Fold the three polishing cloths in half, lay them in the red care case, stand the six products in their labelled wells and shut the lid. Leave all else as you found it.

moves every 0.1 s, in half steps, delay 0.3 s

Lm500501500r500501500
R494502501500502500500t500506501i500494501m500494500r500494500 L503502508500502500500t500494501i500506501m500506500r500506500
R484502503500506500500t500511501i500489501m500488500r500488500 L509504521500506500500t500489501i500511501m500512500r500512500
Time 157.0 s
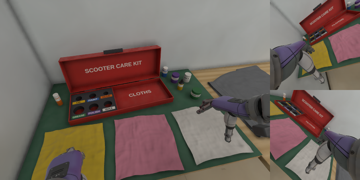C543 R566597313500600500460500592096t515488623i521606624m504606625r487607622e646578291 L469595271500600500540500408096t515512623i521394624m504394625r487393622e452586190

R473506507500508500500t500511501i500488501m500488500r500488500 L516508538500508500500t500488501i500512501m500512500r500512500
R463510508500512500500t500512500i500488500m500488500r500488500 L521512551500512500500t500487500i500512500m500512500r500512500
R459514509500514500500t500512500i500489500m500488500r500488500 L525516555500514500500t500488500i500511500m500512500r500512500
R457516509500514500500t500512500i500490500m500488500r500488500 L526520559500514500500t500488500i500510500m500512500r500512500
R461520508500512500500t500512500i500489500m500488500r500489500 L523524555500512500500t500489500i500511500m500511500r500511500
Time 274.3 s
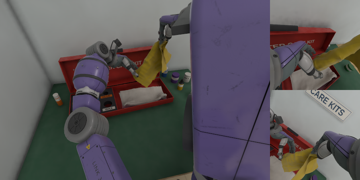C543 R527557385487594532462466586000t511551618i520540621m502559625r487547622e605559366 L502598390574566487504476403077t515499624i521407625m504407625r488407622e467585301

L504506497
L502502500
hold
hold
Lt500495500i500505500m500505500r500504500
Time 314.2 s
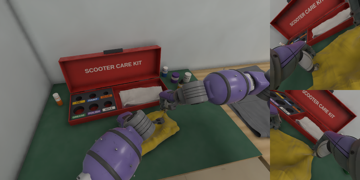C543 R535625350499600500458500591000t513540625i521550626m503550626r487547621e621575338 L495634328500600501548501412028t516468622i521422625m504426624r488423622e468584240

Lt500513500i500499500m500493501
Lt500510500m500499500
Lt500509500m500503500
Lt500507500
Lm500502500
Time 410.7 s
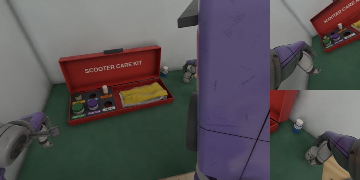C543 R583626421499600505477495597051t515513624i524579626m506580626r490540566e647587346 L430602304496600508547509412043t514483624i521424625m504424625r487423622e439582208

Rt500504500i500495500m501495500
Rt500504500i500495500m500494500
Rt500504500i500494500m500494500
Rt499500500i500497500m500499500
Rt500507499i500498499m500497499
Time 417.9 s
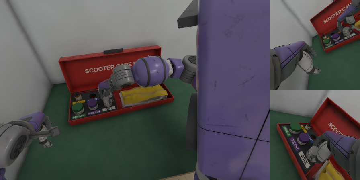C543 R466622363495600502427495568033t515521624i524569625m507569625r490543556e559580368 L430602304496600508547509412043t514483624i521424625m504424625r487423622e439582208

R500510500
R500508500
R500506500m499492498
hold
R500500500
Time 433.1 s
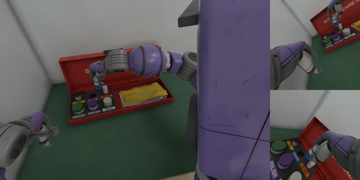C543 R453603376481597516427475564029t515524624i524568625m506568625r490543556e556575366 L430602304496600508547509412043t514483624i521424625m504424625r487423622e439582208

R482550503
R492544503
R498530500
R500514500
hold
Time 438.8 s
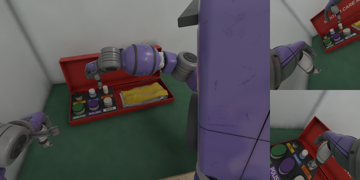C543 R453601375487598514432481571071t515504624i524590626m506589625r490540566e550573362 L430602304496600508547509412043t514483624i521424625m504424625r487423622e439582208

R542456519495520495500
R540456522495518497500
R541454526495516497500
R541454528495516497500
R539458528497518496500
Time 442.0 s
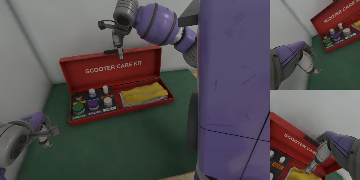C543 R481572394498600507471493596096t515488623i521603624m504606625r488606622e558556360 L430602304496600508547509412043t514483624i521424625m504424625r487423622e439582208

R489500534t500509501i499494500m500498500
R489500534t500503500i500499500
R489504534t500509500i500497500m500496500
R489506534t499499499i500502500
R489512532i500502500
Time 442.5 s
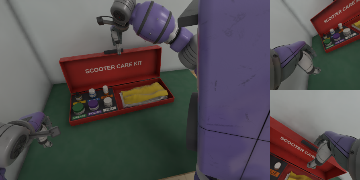C543 R479572402499600506471494596074t516502625i521589625m504594625r488591622e553556358 L430602304496600508547509412043t514483624i521424625m504424625r487423622e439582208

R490518528t500496500
R492526524
R496532515
R497534509
R499536504
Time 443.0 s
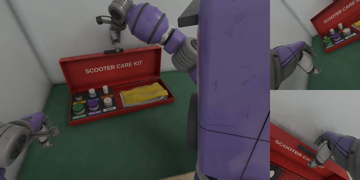C543 R476574411499600506471494596071t515504624i521589625m504590625r488591622e547557354 L430602304496600508547509412043t514483624i521424625m504424625r487423622e439582208

R500536500
R502534498
R502530498
R502524498
R500516498
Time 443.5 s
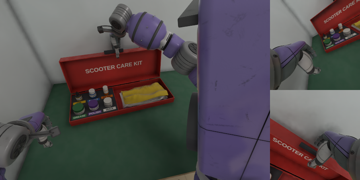C543 R475583413499600507471493596071t515504624i521590625m504590625r488591622e549562358 L430602304496600508547509412043t514483624i521424625m504424625r487423622e439582208

R500510498
hold
hold
hold
R502498498t500502500i500499500r500496500
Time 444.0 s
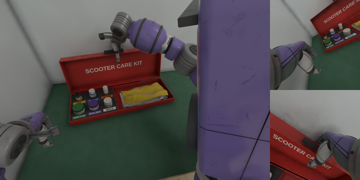C543 R475589412498600507471493596071t515504624i521590625m504590625r488591622e551564360 L430602304496600508547509412043t514483624i521424625m504424625r487423622e439582208

R501496496500498502500t500507500i500496500m500498500
R503494493t500502500i500498500r500499500
R505494491t500502500i500499500r500498500
R502494489i500499500r499500500
R502494489t500502500r500500499
R504492489t500509500i500495500m500497500r500499500
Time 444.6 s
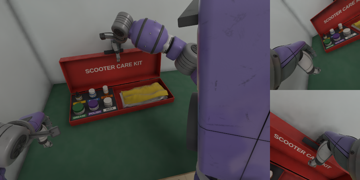C543 R476588411498600507471493595065t515508624i521587625m504588625r488588622e553564361 L430602304496600508547509412043t514483624i521424625m504424625r487423622e439582208

R504492489t500511500i500493500
R502492489t501513499i500491500m500496500r500498500
R502494489t500495500i500499500r500497500
R502494489
R502494489t499491500
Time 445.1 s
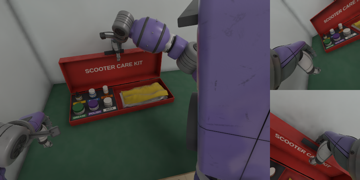C543 R477586409497600507471493595053t515517624i521584625m504586625r488587622e555563362 L430602304496600508547509412043t514483624i521424625m504424625r487423622e439582208

R502494489
R503494491
R503496493
R501498496
hold
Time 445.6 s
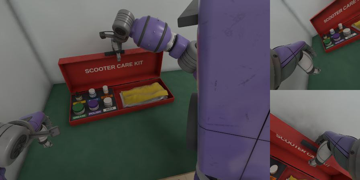C543 R477585406497600507471493595059t515510624i521584625m504584625r488585622e556563362 L430602304496600508547509412043t514483624i521424625m504424625r487423622e439582208

hold
R503496493i499499500
R506494485m500499500
R507490479
R508490474500502498500i500498500m500498500r500499500
R509490470
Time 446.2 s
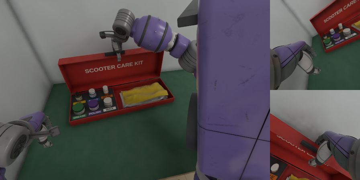C543 R478584405497600507471493595060t515510624i521584625m504584625r488585622e556562362 L430602304496600508547509412043t514483624i521424625m504424625r487423622e439582208

R509492468t500501500i501499500m500499500r500497500
R509492468t500506500i500498500m500499500r500495500
R511494468498500500500t501512500i500494500m500497500
R509494468t501518498i500490499m500495499
R509496470t501515498m500495499
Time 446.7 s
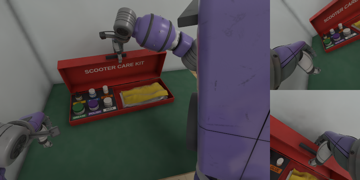C543 R480582398498600507471493596058t515511624i521583625m504584625r488583622e559560363 L430602304496600508547509412043t514483624i521424625m504424625r487423622e439582208

R509496470500500500500t501515498m500495499r500497499
R509500470502500500500t501513498i500491499m500494499
R511502468507500503500t500507499i500493500m500495500
R511506466511500504500t500504499i500495500m500497500r500499500
R511508466513500504500t500502500i500499500m500499500
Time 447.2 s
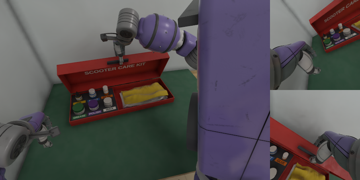C543 R482581390498600507471493596044t516521624i521579625m504580625r488579621e562559364 L430602304496600508547509412043t514483624i521424625m504424625r487423622e439582208

R509510466511500502500t500501500i500501500m500501500r500501500
R509512470511500502500t500500499i500502500m500502500r500502500
R510516472511500502500t500502500i500499500m500500499r500501500
R508518472509500503500t500501500i500500499m500501500r500501500
R508520472509500503500t500498500i500502500m500503500r500503500
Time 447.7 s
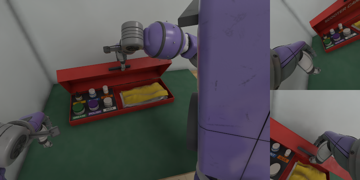C543 R485583381494598517472482594047t515519624i521580625m504580625r488580621e566560365 L430602304496600508547509412043t514483624i521424625m504424625r487423622e439582208

R508522474511500502500i500503500m500504500r500502500
R508522474511500502500
R508520474511500502500t500498500i500502500m500501500r500501500
R508522474511500502500i500499500m500498500
R506522477511500502500i500499500
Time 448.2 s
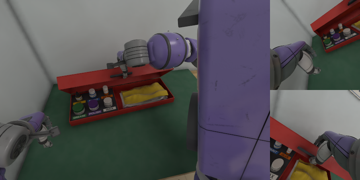C543 R487588375492596527472471592052t515517624i521583625m504584625r488582621e568561366 L430602304496600508547509412043t514483624i521424625m504424625r487423622e439582208

R505520481509500503500
R506516485507500503500t501501500e498498498
R502512489504500501500e499490496
R501506494
hold
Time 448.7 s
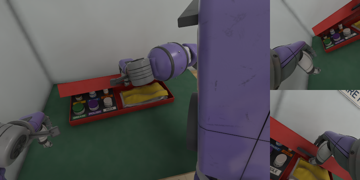C543 R489593369489593536473463589054t515514624i521583625m504583625r488583621e567562366 L430602304496600508547509412043t514483624i521424625m504424625r487423622e439582208

R500500500500500500500t501502500
Rt501503500m500499500
Rt501500500i500501500m500501500r500502500
R500504498502500502500t500495500i500503500m500503500r500504500
R501508494504500501500t500493500i500504500m500504501
R502514488506500501500t500493500i500502500
R504518485509500503500t500495500m500501500e493492495
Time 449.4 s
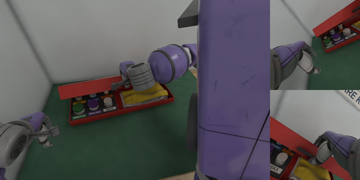C543 R489594368489592537473461588054t516514624i521583625m504583625r488584621e567561366 L430602304496600508547509412043t514483624i521424625m504424625r487423622e439582208

R506520485509500503500t500495500i500502500m500502500r500502500e495486493
R506520485509500503500e490488491
R504524485509500503500m500501500e487492492
R504522487509500503500t499498500i500503500m500503500r500503500e487492492
R504522487509500503500m500502500e484492490
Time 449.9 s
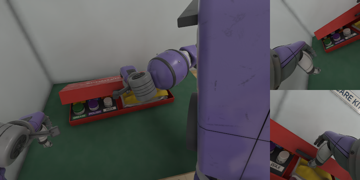C543 R490598365487589543474455585068t515504624i521587625m504587625r488587621e565560365 L430602304496600508547509412043t514483624i521424625m504424625r487423622e439582208

R504522489509500503500t499500500e484494490
R502522489509500503500t500502500e482494489
R502524489509500503500e480492487
R502524489509500503500t500504500e478494487
R503524491511502502500t500502501i500502500m500503500r500502500e476494488
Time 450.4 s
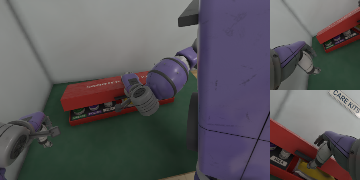C543 R491604362484585550475447581076t515500624i521591625m504590625r487591621e562558363 L430602304496600508547509412043t514483624i521424625m504424625r487423622e439582208

R503526493509502503500e476498488
R503524493509500503500e478498487
R501524494509500503500e476500488
R501526496511500502500i500502500m500501500r500502500e473500486
R502524498509500503500
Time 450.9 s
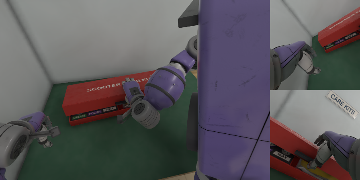C543 R491610360483580557477440577079t514498624i521592625m504592625r487592621e556557360 L430602304496600508547509412043t514483624i521424625m504424625r487423622e439582208

R502520498507500503500
R502516498506500501500
R500512500t501505500e487504492
R500508500502500500500e493498495
hold
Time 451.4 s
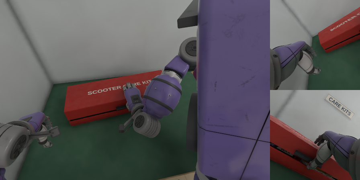C543 R492616359480575563479434572081t515498624i521594625m504594625r487594621e550558357 L430602304496600508547509412043t514483624i521424625m504424625r487423622e439582208

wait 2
Rt500499500m500501500r500501500
R500502500502500502500t500498500
R500506500m500501500e490498491
R500508498502500500500t500498500e488498490
R500508498502502500500t500497500i500502500m500502500r500501500e488496490
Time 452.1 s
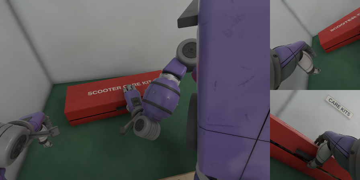C543 R492617358480574565479432570078t515502624i521594625m504594625r487595621e548558356 L430602304496600508547509412043t514483624i521424625m504424625r487423622e439582208

R500508500504502501500t500498500e486500490
R500508500e489500492
R500510500502500500500i499500500e491498493
R500510500502500500500e488500490
R500510500e490498491
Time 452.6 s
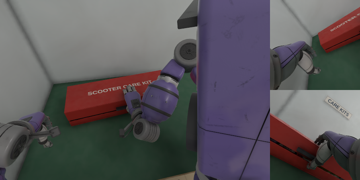C543 R492619358480572566480431569083t515498624i521596625m504596625r487596621e545558354 L430602304496600508547509412043t514483624i521424625m504424625r487423622e439582208

R500510500500500500500i500498501m501498500e493502495
R500510502500500500500i500497501m501497500e493500493
R500510502i500496501m501496501
R500500500i500495501m500495501r500500501
Ri499494501m500494501
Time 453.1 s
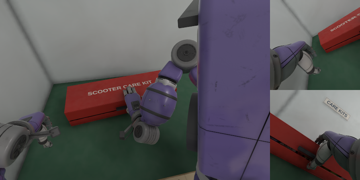C543 R492620358480569569480428567087t515498624i521599625m504599625r487597621e543557352 L430602304496600508547509412043t514483624i521424625m504424625r487423622e439582208

R498500502
Ri499495501m500495500
Ri500495501m500495500
Ri500495501
Rm501495500
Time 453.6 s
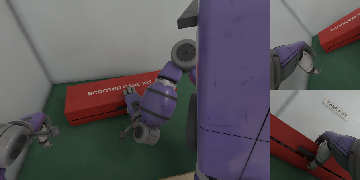C543 R492620358480569569481428566085t515498624i521597625m504598625r487597622e543556351 L430602304496600508547509412043t514483624i521424625m504424625r487423622e439582208

R500506500
R500508500
R500510500i500495500
R500512500
R500512500i500494501m500494501
R500512500
R500514500496498499500
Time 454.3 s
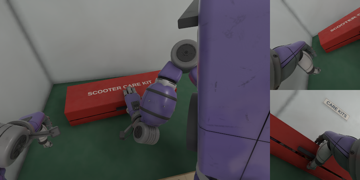C543 R492620358480569570481427566085t515498624i521597625m504597625r487597622e542557351 L430602304496600508547509412043t514483624i521424625m504424625r487423622e439582208

R500516502i500492501r500499499
R500516502m500492501
R500518502i500491501
Rm500491500
R500520502i499490502m500490501
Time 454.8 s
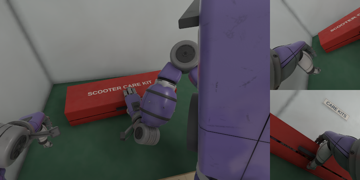C543 R492621358479568570481427565086t515498624i521598625m504599625r487597621e542557351 L431601304496600508547509412043t514483624i521424625m504424625r487423622e439582208

R498520502i499489502m500489501r500498501
R500522502
R500522502i500488502m500488501r501498501
hold
R499520504i500488502m500488501
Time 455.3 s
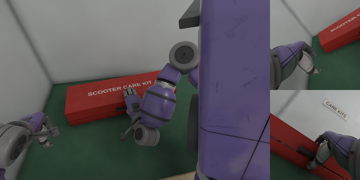C543 R492621358478567571481426565086t515498624i521598625m504599625r487597621e541558351 L431601303496600508547509412043t514483624i521424625m504424625r487423622e439582208

Ri500487502m500487501
hold
Rr500498500
R501514504t500498500i500489502m501489501r500501500 Lt501505500i500495500m500495500r500495500
R500504502 Lt501510500i500489500m500489500r500490500
R503496493491500495500t500495500i500493502m500493501r500505500 Lt500515500i500485500m500485500r500485500
R511492478489500496500t500492499i500499502m500500502r500508500e505478491 Lt500517500i500484500m500484500r500484500
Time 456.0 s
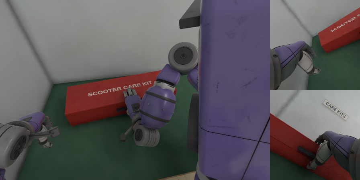C543 R492622358478567571481426564086t515497624i521598625m504598625r488597622e541559350 L431601303496600508547509412044t515483624i521424625m504424625r487423622e439582208

R518486465487498494500i500502501m500503502r500508500e508466487 Lt500517499i500485500m500483500r500484500
R522478462485498494500i500503500m500505501 Lt500514499i500490500m500486500r500487500
R522470472481500493500i500507498m500507499 Li500492499r500492500
R520462485476502492500i500507498m500507498 Lr500496500
R519456493474500492500i500506498m500505498 Lt500501500
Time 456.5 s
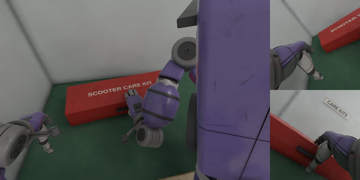C543 R495619353480573566478431569095t515488623i521598627m504598628r488606622e542554349 L430602304496600508547509412092t515506624i521399626m504399626r487399622e439582208

R519454495474500492500
R520452497476500492500
R520454497477500494500
R520454497475500494500
R517456495474500492500
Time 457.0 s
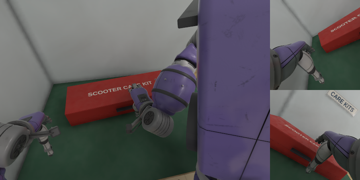C543 R500609349486586549475449582096t515488623i521605625m504606625r488607622e556545352 L430601304496600508547509412096t515512623i521396625m504394625r487393622e439582208

R517458495474500492500e550506520
R518456497474500492500e544516523
R516460499476500492500
R514464498476500492500
R512470498481500495500
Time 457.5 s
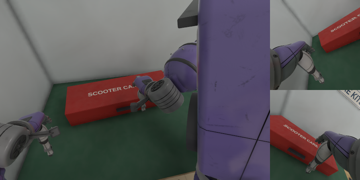C543 R505597346492596528472471591096t515488623i521605625m504606625r488607622e572542357 L430601304496600508547509412096t515512623i521396625m504394625r487393622e439582208

R510476498485500496500
R506486499491500497500
R502494500
R500498500498500498500
R500500500
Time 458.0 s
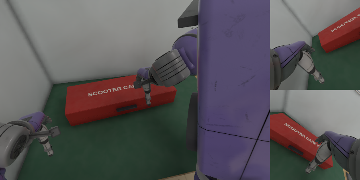C543 R509589345497599511471489595096t515488623i521605625m504606625r488607622e580544359 L430602304496600508547509412096t515512623i521396625m504394625r487393622e439582208

R500502500500500500500
hold
R500500500
hold
hold
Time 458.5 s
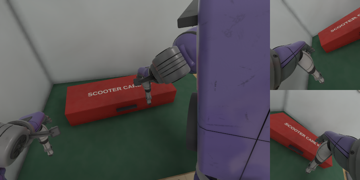C543 R509589345497600510470490595096t515488623i521605625m504606625r488607622e580544359 L430602304496600508547509412096t515512623i521396625m504394625r487393622e439582208

hold
hold
hold
hold
hold
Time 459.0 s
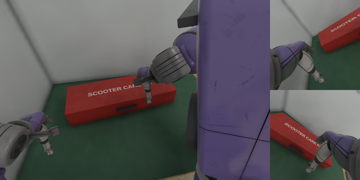C543 R509589345497599510470490595096t515488623i521605625m504606625r488607622e580544359 L430602304496600508547509412096t515512623i521396625m504394625r487393622e439582208

hold
hold
hold
hold
hold
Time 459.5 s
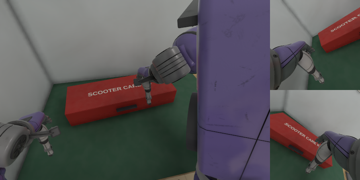C543 R509589345497599510470490595096t515488623i521605625m504606625r488607622e580544359 L430602304496600508547509412096t515512623i521396625m504394625r487393622e439582208

done
